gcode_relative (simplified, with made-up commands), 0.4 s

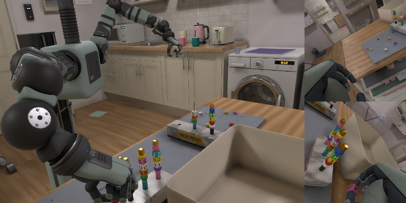R 402 -669 113, -1 5 -100, 96 28 1, 4, tips 15 26 90, 15 49 92, 5 38 53, -8 35 47. L 472 272 218, -15 -31 -94, -91 42 1, 13, tips 14 -21 90, 14 -58 92, 5 -36 62, -8 -34 55. Base. Camera 530 -993 410, -14 94 -32, 99 13 -8

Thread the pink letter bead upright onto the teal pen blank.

T1 G91 G1 X29.7 Y68.8 Z51.5 A0.3 B-0.6 C7.6 S0.0
T1 M100 (ring) -1.0 0.9 -0.8
T2 G91 G1 X0.1 Y0.3 Z-0.1 A0.0 B0.0 C0.0 S13.7
